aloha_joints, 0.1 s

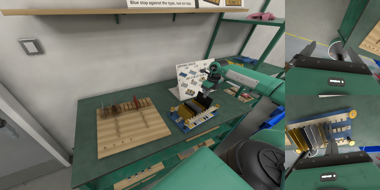R joints 95 99 -96 92 -91 89 -4, 395 -714 158, 0 0 -100, -6 -100 0, 0. L joints 99 55 -87 107 98 -98 53, 553 287 264, 0 0 -100, 0 -100 0, 110. Torso joints 620. Base. Head -32 38. Camera 127 -47 623, 67 -41 -62, -53 -85 0
[1.722, 0.963, -1.518, 1.869, 1.706, -1.713, 0.919, 1.00, 1.667, 1.728, -1.679, 1.605, -1.586, 1.555, -0.067, 0.00, 0.620, 0.000, 0.000, 0.000, -0.555, 0.667]

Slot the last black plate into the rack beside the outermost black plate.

[1.722, 0.963, -1.518, 1.869, 1.706, -1.713, 0.919, 1.00, 1.661, 1.727, -1.684, 1.605, -1.585, 1.544, -0.065, 0.00, 0.620, 0.000, 0.000, 0.000, -0.554, 0.667]
